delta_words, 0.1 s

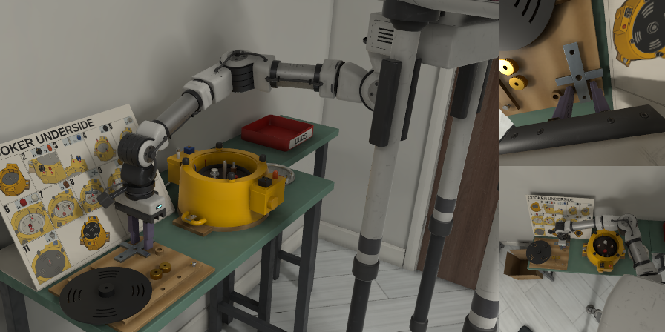R -220 664 1051, 0 100 0, -83 0 56, 32. Base. Camera 1447, 2 41 91, 100 -4 0

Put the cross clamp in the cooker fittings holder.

R right 2 up 37 away 2 tipaway 0 B500500500
